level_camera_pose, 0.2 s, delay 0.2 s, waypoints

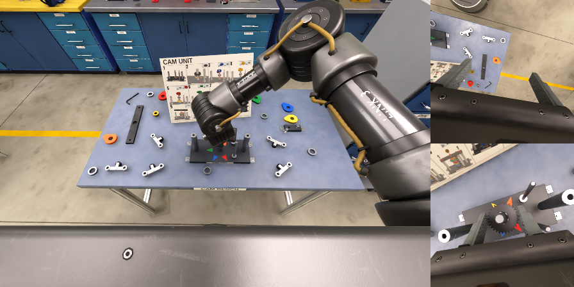R 22 550 388, 6 86 51, 99 0 -12, 57. L -517 137 260, 0 100 0, -100 0 0, 110. Base. Head 0 57. Camera 1526, 0 84 54, 100 0 0
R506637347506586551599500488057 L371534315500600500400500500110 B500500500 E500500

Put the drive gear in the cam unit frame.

R505656347506586551599500489047
